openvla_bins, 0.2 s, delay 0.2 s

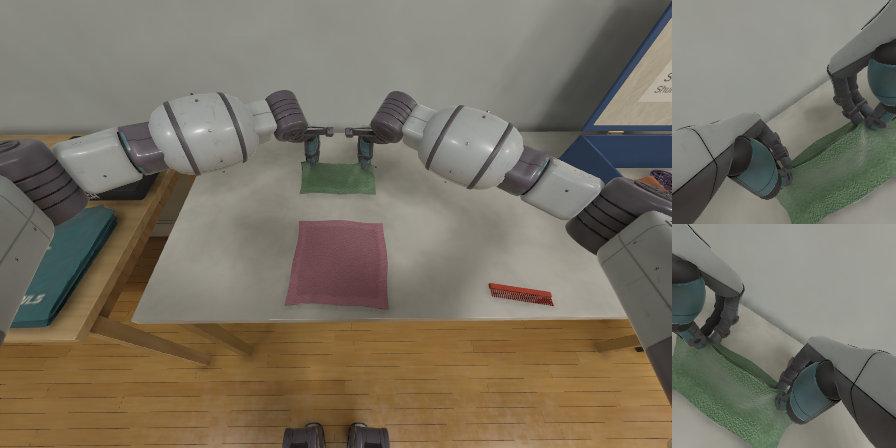R 93 -201 803, -4 59 81, -6 -81 59, 1, tips 23 50 151, 30 71 154, 6 71 154. L -76 -207 803, 4 58 82, -7 82 -57, 2, tips 23 -51 151, 31 -73 154, 6 -73 154. Base. Head 0 54. Camera 625, 0 -58 -81

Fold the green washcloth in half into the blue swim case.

128 119 114 128 128 128 0 128 128 128 128 128 128 128 128 128 128 119 114 128 128 128 0 128 128 128 128 128 128 128 128 128 128 128 128 128 128
